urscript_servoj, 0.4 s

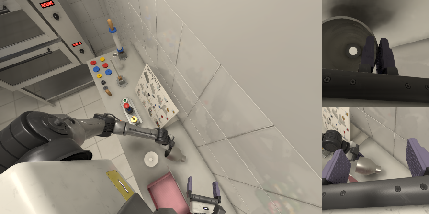R joints -46 -6 6 140 59 -49 115, 250 -155 394, 77 54 -35, 57 -82 0, 94. L joints 8 21 -60 81 29 -44 -23, 306 47 83, 14 -40 -91, 95 33 0, 9. Torso joints 677. Base. Head 45 69. Camera 200 39 1010, 26 26 -93, 71 -71 0
servoj([-0.8003, -0.1049, 0.1096, 2.4447, 1.0307, -0.8563, 2.0008]) # right
rq_move(0) # right
servoj([0.1325, 0.3699, -1.0529, 1.4209, 0.4978, -0.7659, -0.4008]) # left
rq_move(231) # left
set_torso([0.677])
set_base([0.000, 0.000, 0.0000])
set_head([0.7841, 1.1999])

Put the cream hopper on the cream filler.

servoj([-0.7993, -0.1055, 0.1091, 2.4442, 1.0296, -0.8563, 2.0010]) # right
servoj([0.1313, 0.4998, -1.0157, 1.7800, 0.5013, -1.0102, -0.3075]) # left
rq_move(254) # left
set_base([0.000, 0.000, -0.0001])
set_head([0.7823, 1.1999])
